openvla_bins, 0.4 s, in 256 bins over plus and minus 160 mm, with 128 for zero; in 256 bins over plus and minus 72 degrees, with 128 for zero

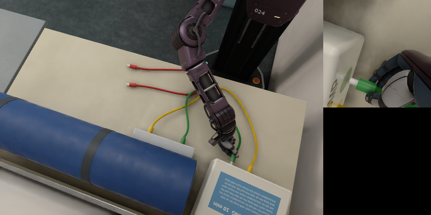R 263 171 815, 62 77 14, -26 3 97, 10, tips 12 28 104, 19 53 105, 5 50 105, -8 35 47, -18 35 43. Base. Camera 898, -5 -31 -95

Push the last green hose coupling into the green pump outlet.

125 134 127 128 128 128 0 128 128 128 128 128 128 128 128 128 128 128 128 128 128 128 128 128 128
